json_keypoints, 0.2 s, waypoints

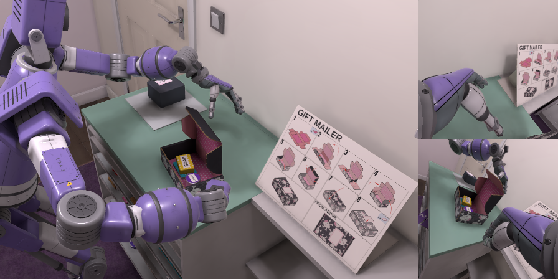R 456 -375 910, 10 19 -98, 51 83 21, 0, tips 14 43 124, 20 52 126, 4 49 125, -13 51 122. L 623 -62 983, -4 -65 -76, -99 -7 11, 96, tips 15 10 124, 21 -104 125, 4 -104 126, -13 -105 122. Base. Camera 152 -1115 1817, 28 72 -64, 93 -36 1
{"right": {"points": [443.5, -397.2, 1027.6, 450.8, -383.1, 908.3, 461.0, -366.5, 912.6], "thumb": [14.5, 43.1, 123.6], "index": [20.5, 52.0, 125.6], "middle": [4.3, 49.3, 124.7], "ring": [-12.6, 51.3, 121.8]}, "left": {"points": [628.3, 16.2, 1074.6, 565.9, -65.8, 990.1, 680.8, -57.6, 976.8], "thumb": [14.7, 10.0, 123.7], "index": [21.3, -104.2, 124.8], "middle": [4.2, -104.0, 125.6], "ring": [-13.0, -104.8, 121.8]}, "base": [0.0, 0.0, 0.000]}

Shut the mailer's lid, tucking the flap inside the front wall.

{"right": {"points": [406.6, -368.4, 1037.4, 413.1, -347.3, 919.0, 422.4, -330.4, 924.2], "thumb": [15.5, 44.8, 122.5], "index": [21.5, 50.0, 124.6], "middle": [4.5, 48.7, 124.4], "ring": [-12.6, 51.2, 121.8]}, "left": {"points": [615.2, -20.6, 1069.6, 552.8, -102.6, 985.1, 667.8, -94.4, 971.8], "thumb": [14.7, 10.1, 123.7], "index": [21.1, -103.9, 125.5], "middle": [4.3, -104.1, 125.6], "ring": [-12.9, -104.8, 121.8]}, "base": [-0.1, -0.2, 0.000]}
